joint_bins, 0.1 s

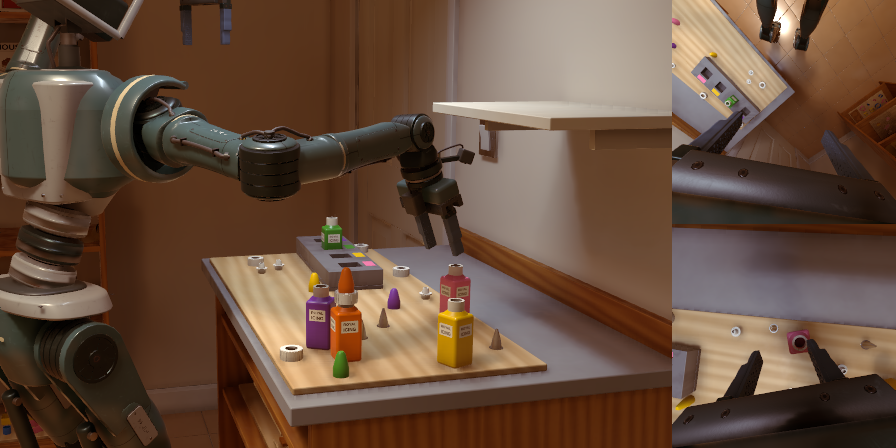R joints 116 105 -110 102 -101 77 14, 362 -590 1004, 33 -10 -94, -28 -96 1, 62. L joints 156 5 -130 63 -23 104 -139, 412 60 1359, 0 0 -100, 0 100 0, 110. Torso joints 426. Base. Camera -931 -1433 1320, 75 63 -18, 64 -77 0

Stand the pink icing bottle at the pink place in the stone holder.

126 128 126 125 127 123 129 144 128 128 128 128 128 128 128 255 128 128 128 128
